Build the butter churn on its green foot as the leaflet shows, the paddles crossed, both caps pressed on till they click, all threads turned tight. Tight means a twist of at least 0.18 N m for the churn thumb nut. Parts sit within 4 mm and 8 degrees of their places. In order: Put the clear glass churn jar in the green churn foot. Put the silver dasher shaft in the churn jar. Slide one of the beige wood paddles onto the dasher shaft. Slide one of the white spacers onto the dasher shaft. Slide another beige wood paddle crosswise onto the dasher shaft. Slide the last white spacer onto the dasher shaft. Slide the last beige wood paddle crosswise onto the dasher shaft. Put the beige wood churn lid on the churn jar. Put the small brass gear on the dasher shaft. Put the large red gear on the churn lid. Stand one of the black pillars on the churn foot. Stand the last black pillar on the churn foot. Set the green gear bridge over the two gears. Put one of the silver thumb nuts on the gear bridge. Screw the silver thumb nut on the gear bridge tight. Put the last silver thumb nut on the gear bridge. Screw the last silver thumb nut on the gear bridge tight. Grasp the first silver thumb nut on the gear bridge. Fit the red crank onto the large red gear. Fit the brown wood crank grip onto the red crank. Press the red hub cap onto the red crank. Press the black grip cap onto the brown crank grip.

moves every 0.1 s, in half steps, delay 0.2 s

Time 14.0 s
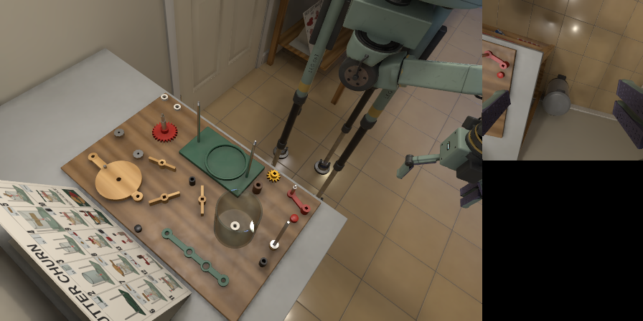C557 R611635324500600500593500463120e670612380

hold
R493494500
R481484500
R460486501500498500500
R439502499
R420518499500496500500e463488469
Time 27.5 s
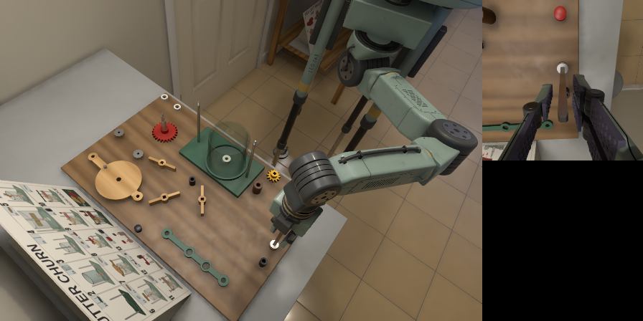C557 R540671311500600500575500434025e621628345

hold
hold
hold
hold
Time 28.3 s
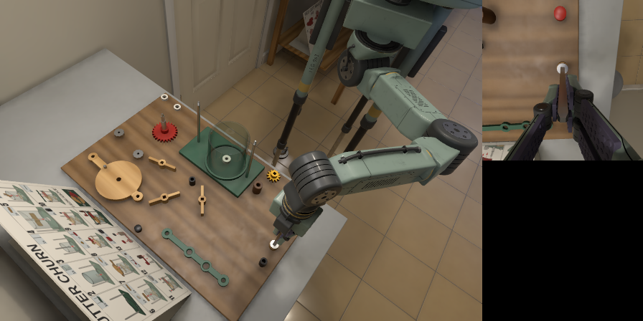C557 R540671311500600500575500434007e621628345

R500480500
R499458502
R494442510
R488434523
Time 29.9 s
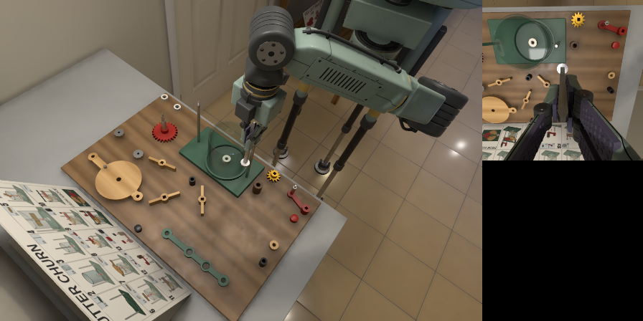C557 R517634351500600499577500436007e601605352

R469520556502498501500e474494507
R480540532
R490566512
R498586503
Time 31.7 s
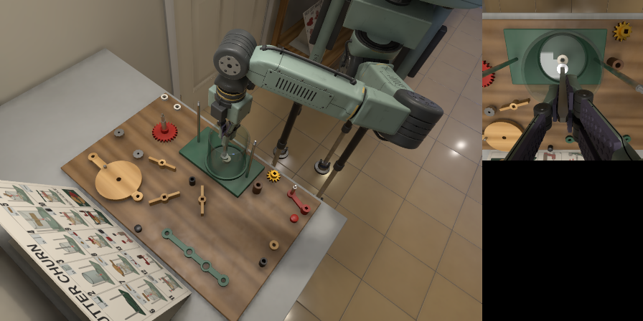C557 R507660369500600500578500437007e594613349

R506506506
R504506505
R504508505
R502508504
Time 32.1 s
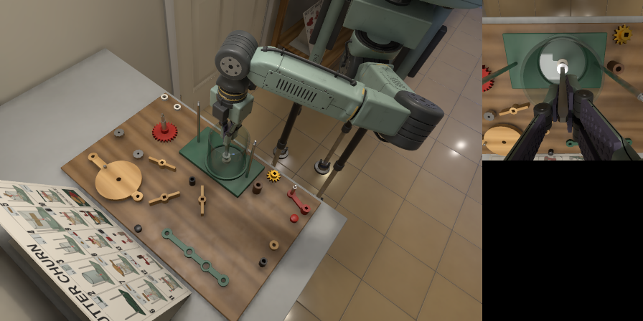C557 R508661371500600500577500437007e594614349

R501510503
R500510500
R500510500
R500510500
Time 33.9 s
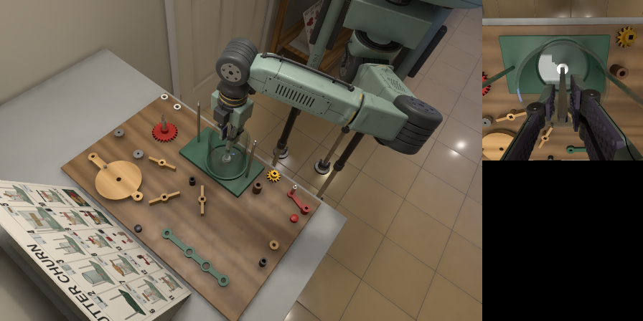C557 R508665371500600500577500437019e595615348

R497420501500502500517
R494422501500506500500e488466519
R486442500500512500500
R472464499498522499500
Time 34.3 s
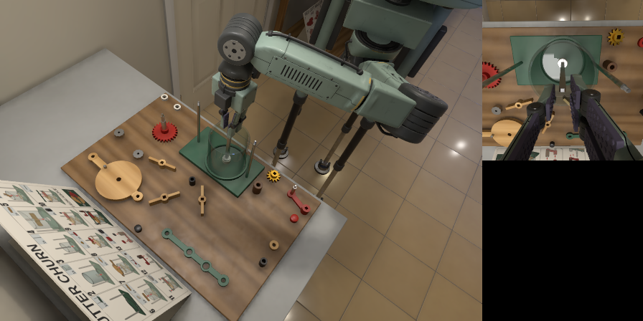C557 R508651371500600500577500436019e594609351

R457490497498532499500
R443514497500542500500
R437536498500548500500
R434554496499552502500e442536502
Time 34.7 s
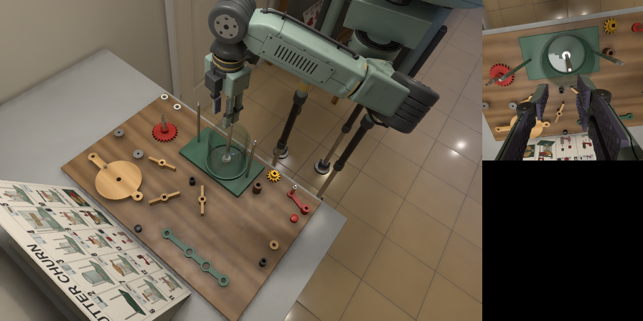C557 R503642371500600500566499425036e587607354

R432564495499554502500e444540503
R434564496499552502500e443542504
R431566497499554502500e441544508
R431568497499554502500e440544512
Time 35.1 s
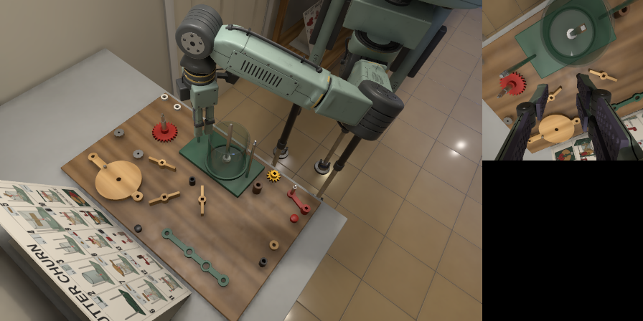C557 R489652370500600500534500406036e574615354

R433568498499552502500e443542516
R431568497499552502500e442542520
R437566496499548502500e451536521
R447564498499540502500
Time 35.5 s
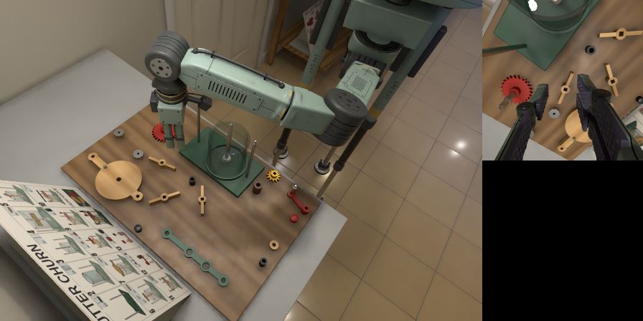C557 R474667370501600500494500400036e561624357

R463554498499528502500
R479544499499516502500
R492528497499506502500
hold
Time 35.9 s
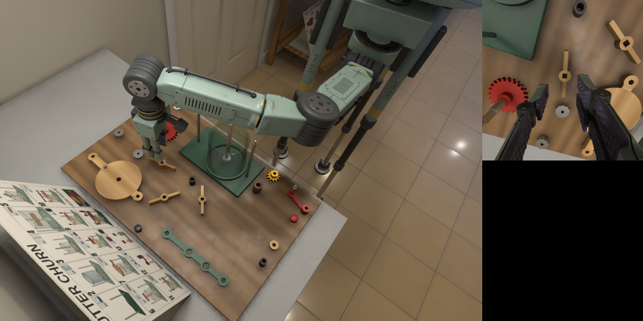C557 R464678369501600500467500406036e551632361

R500502500
hold
hold
R506512499
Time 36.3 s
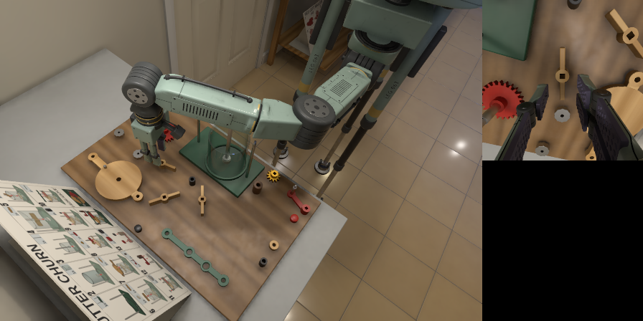C557 R462683369500600500463500407036e551634361

R509524496
R510536495500502500500
R509540496
R506534499
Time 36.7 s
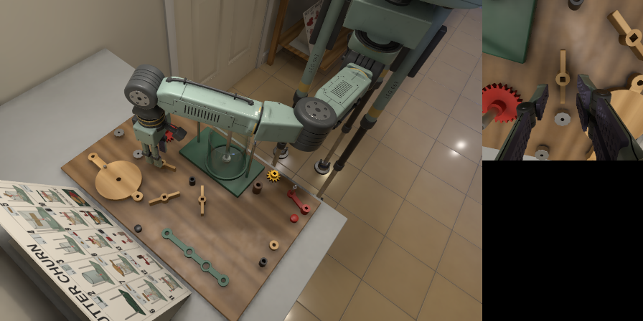C557 R463686369500600500463500407036e552635360

R503524499e505506496
R500512500
hold
hold
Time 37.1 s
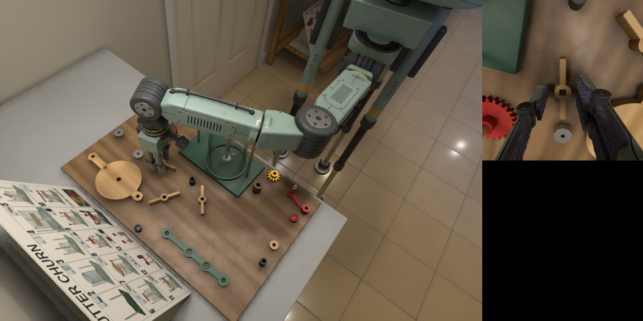C557 R464693368500600500462500407036e554639358

R500500500502500501475
hold
R500500500500500500500
hold
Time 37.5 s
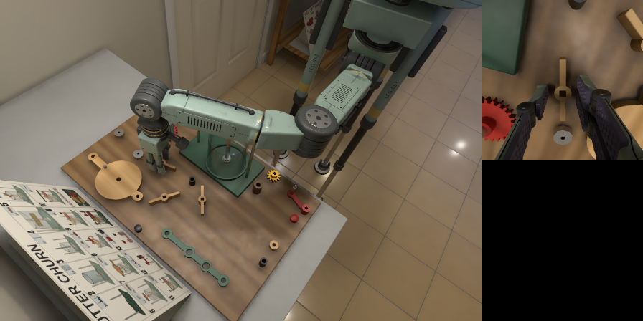C557 R464693368500600500462500407036e554639358

hold
hold
hold
hold
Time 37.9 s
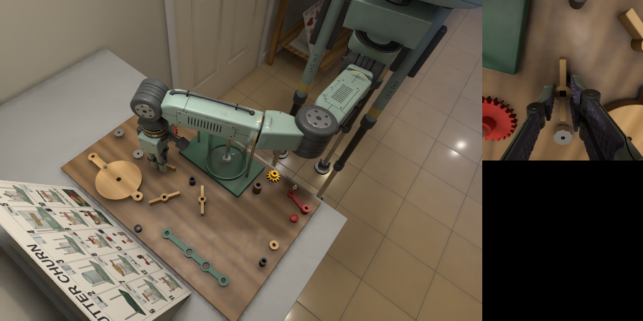C557 R464693368500600500462500407019e554639358

hold
hold
R504480500
R513458501500502500500
R529436502500506500500
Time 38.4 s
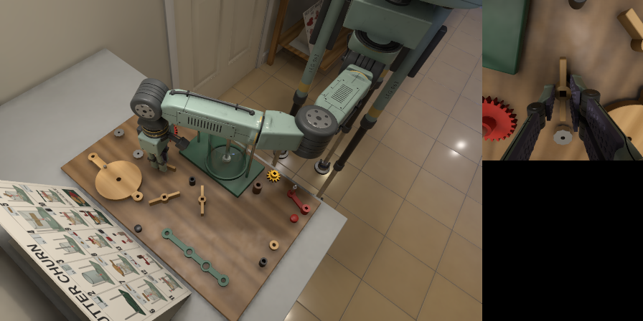C557 R464693368500600500462500407018e554639358

R545424504500510500500e536458485
R552414507500512500500e543452484
R560410507501512498500e543452487
R562408506501512498500e545456488
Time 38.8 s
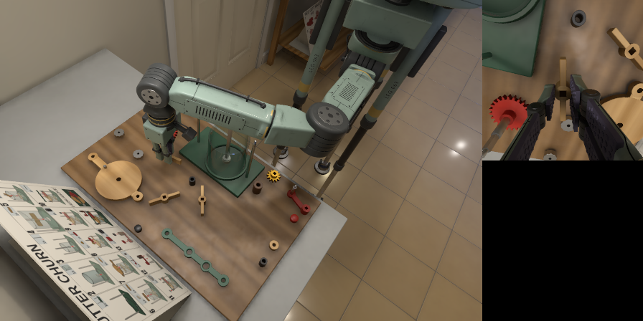C557 R470681369499600500458499409018e559632356

R564412507501512498500e546458491
R570416509501514498500e551462490
R577422508501516498500e554466489
R576430507501516498500e556470490
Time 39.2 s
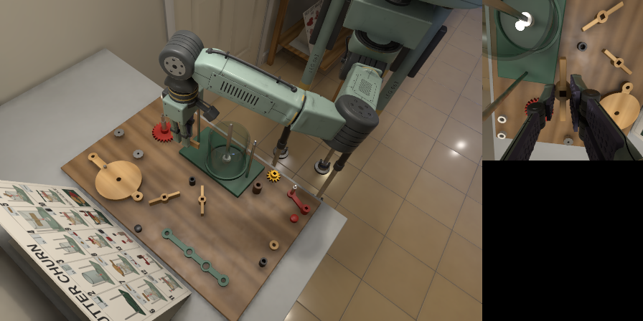C557 R483662370499600500450499413018e569623353

R568444508502514497500
R555462506502512497500
R540480504501508498500
R519494503
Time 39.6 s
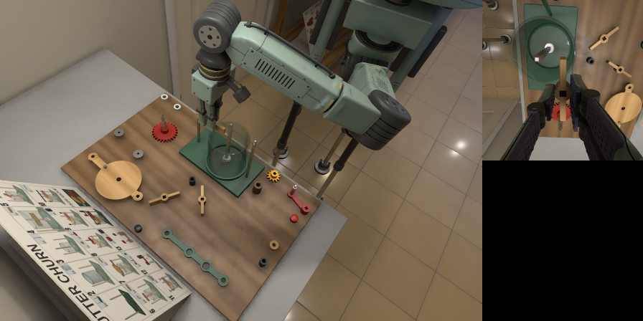C557 R499647372499600500441499419018e581616351

hold
hold
hold
R501500498
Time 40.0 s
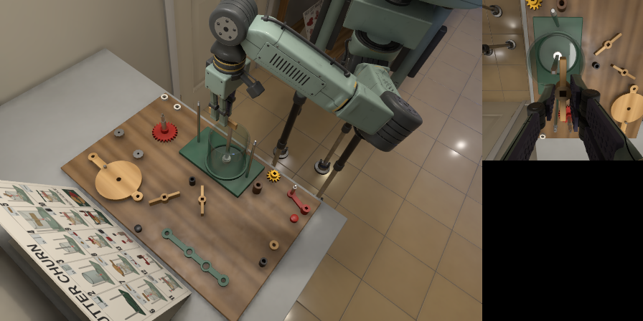C557 R504644373499600500438500421018e585616350

R504500500500502500500
R507502500
R510504499
R510504499
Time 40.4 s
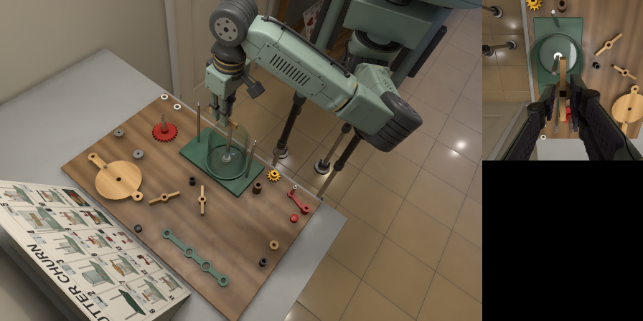C557 R505644373499600500437500422018e585616350

R509504501
R509504501
R510504499
R510502499500502500500
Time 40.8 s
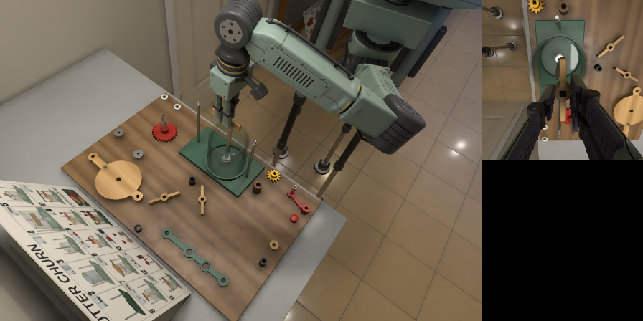C557 R507645373499600500437500422018e587617349

R509504501
R509506501
R506508499
R503508499
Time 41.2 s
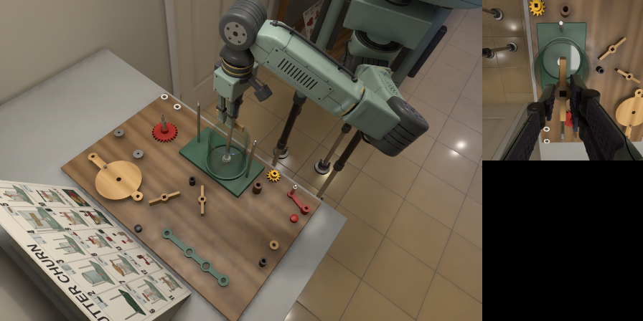C557 R509646373499600500437500423018e589618348

R503510499e504498500
R502510501
R500510500
R498510499
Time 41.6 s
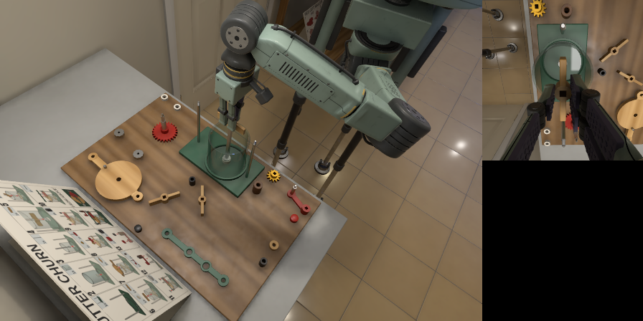C557 R510648373500600500437500423018e590618348

R500506500
hold
hold
hold
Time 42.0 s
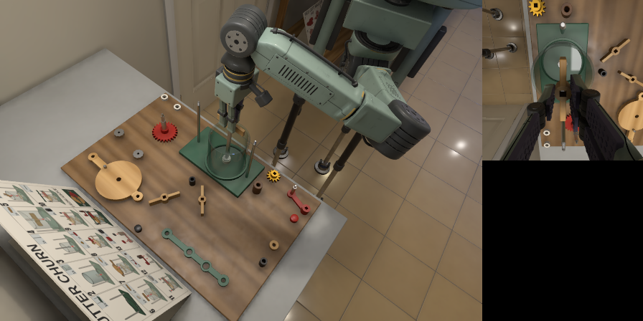C557 R509649373499600500437500423018e591619347

R500520500e509492501
R500544500e516490501
R500564500e515506495
R500574500e509526489
R501578498e509538486
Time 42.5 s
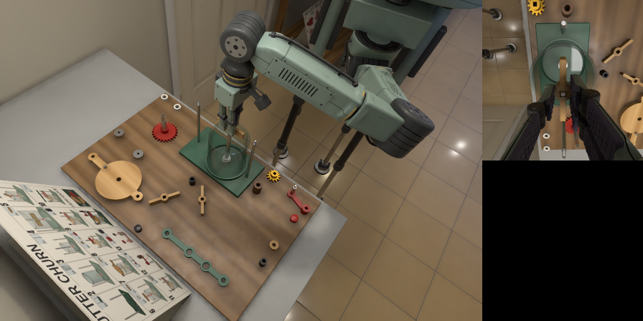C557 R509654373500600500437500423018e592618347

R501574498500500500500e505536489
R500558500e503528492
R500536500
R500518500
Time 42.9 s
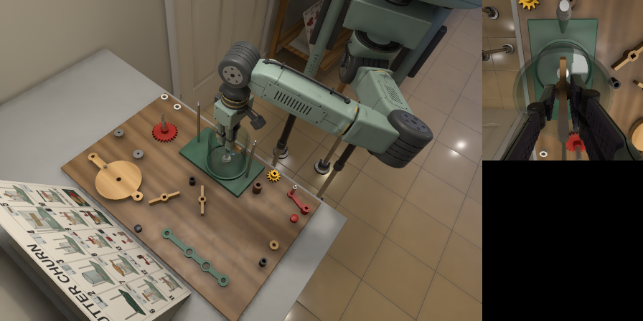C557 R510670373500600500437500423018e594625345

hold
hold
R500500500
R500500500500500500512
hold
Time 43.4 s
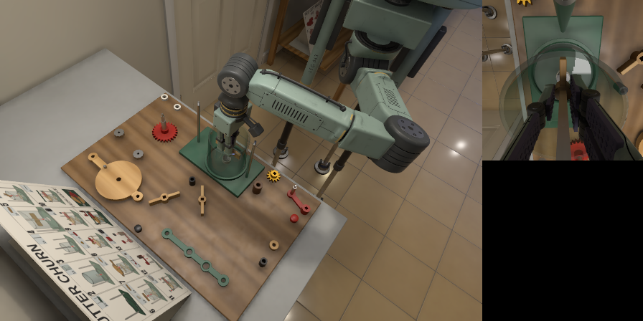C557 R510675373500600500437500423018e594627344

hold
hold
R500498500
R500482500
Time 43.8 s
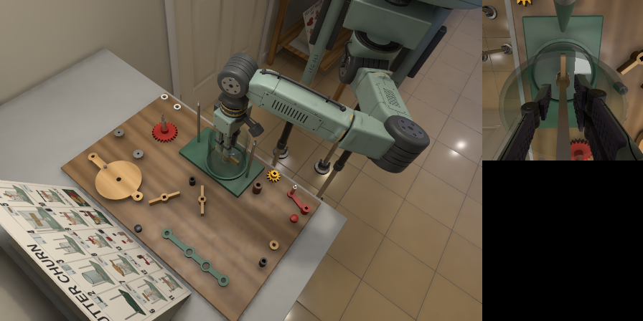C557 R510675373500600500437500423031e594627344

R500460500
R500434500e496466510
R500418500e496456514
R499410502e492456516
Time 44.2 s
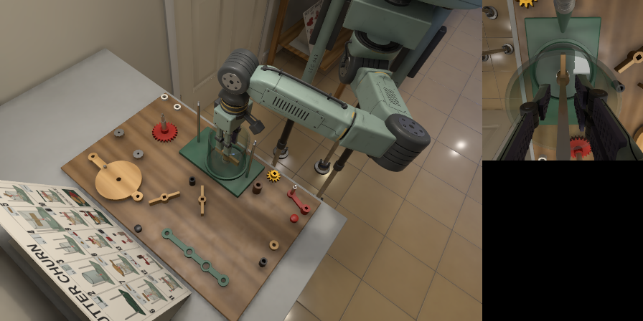C557 R510671373500600500437500423030e594626345

R499414506500500500508e489460517
R496432518e485464517
R490454534500502500500
R479478556
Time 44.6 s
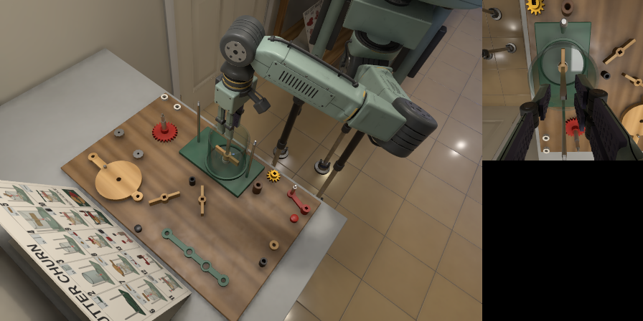C557 R509653373499600500437500423031e593616348

R470498574501502498500
R463516585500504500500e442488520
R457528587500504500500e438492523
R452544583500504500500e432504521
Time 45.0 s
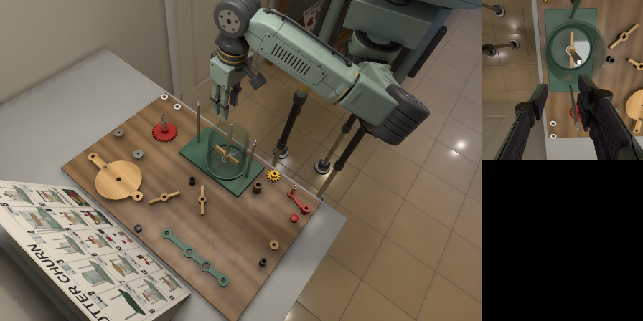C557 R505647384500600500436500423038e585612351

R449556574e432514521
R447562566502502501500e434520522
R443564564502504501500e433524524
R442564558e431526527
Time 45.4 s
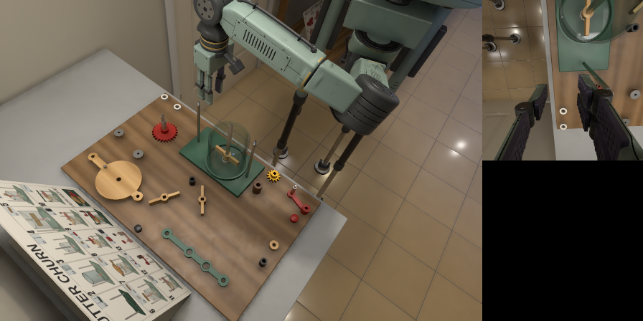C557 R495656402500600500434500425038e571612356

R438566558499504502500e430528532
R435564551e432530537
R432562547501502503500e435532540
R435558540502502501500e444534536
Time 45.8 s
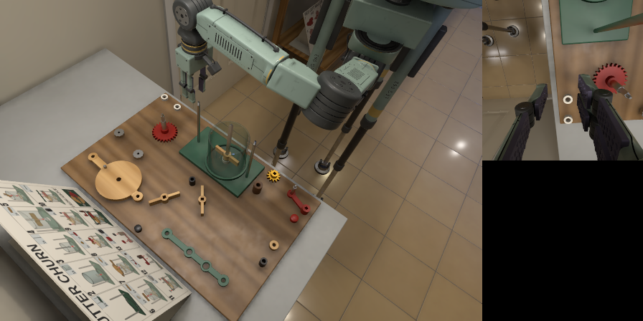C557 R485668413501600500432500427038e556617363

R445552531e454530532
R464542520501502503500
R479532511
R490516501
